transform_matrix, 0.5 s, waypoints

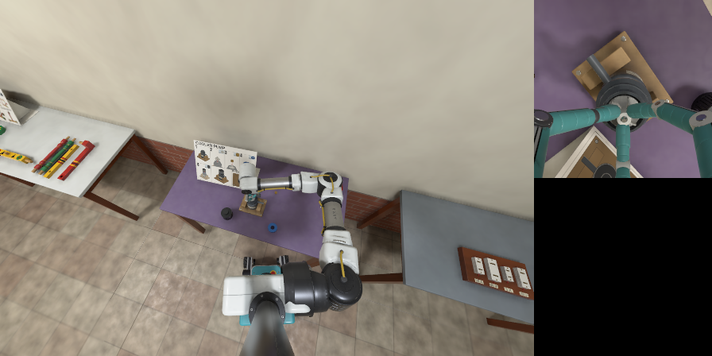R 493 72 154, 0 0 -100, -10 100 0, 10, tips 0 -10 199, 9 6 199, -11 6 200. Base. Camera 43 -7 1216, 48 -1 -88, -3 -100 0
matrix: -0.995 -0.095 -0.001 0.493 -0.095 0.995 0.000 0.072 0.001 0.000 -1.000 0.154; gripper: 0.010; thumb: 0.000 -0.010 0.199; index: 0.009 0.006 0.199; middle: -0.011 0.006 0.200
base: 0.000 0.000 0.000

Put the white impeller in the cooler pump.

matrix: -0.995 -0.095 0.000 0.493 -0.095 0.995 0.001 0.072 0.000 0.001 -1.000 0.146; gripper: 0.000; thumb: 0.000 -0.004 0.198; index: 0.000 0.002 0.196; middle: -0.002 0.001 0.196
